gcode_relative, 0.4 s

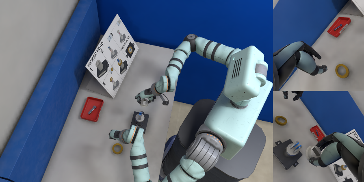R 394 67 195, 0 -1 -100, 86 51 0, 31, tips 12 18 104, 17 62 105, 3 61 105. L 401 306 168, 0 0 -100, -97 -25 0, 14, tips 13 -21 104, 13 -57 105, 5 -37 62. Base. Camera 117 615 1397, 25 -42 -87, -83 -56 3

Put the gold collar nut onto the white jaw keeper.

T1 G91 G1 X-6.3 Y42.1 Z-18.1 A0.2 B0.2 C3.6 S15.8
T2 G91 G1 X0.0 Y3.3 Z-0.4 A0.0 B0.0 C0.0 S13.9
